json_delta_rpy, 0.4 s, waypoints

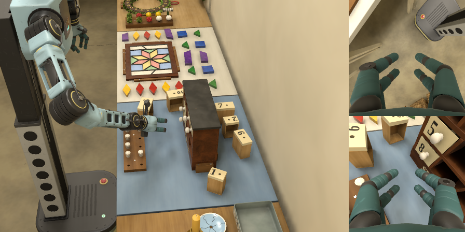R 444 -199 99, 55 56 -62, 81 -53 24, 31, tips 19 -24 131, 19 24 131, -19 23 131, -19 -23 131. L 91 423 135, 7 -7 -99, -72 -70 0, 30, tips 19 23 131, 19 -23 131, -19 -23 131, -19 23 131. Base. Camera 344 -1480 1215, 10 76 -64, 99 -13 0

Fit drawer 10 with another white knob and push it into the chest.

{"right": {"position": {"x": -62.6, "y": -33.6, "z": -1.2}, "rotation": {"roll": -31.5, "pitch": 10.9, "yaw": 5.7}, "thumb": {"thumb_x": 0.0, "thumb_y": -0.4, "thumb_z": 0.0}, "index": {"index_x": 0.0, "index_y": 0.4, "index_z": 0.0}, "middle": {"middle_x": 0.0, "middle_y": 0.3, "middle_z": -0.5}, "ring": {"ring_x": 0.0, "ring_y": -0.2, "ring_z": 0.1}}, "left": {"position": {"x": -0.2, "y": 0.0, "z": 0.1}, "thumb": {"thumb_x": 0.0, "thumb_y": -0.2, "thumb_z": 0.0}, "index": {"index_x": 0.0, "index_y": -0.3, "index_z": 0.1}, "middle": {"middle_x": 0.0, "middle_y": -0.3, "middle_z": 0.1}, "ring": {"ring_x": 0.0, "ring_y": 0.3, "ring_z": 0.1}}, "base": {"forward": 0.0, "left": -0.1, "turn_left": 0.0}}
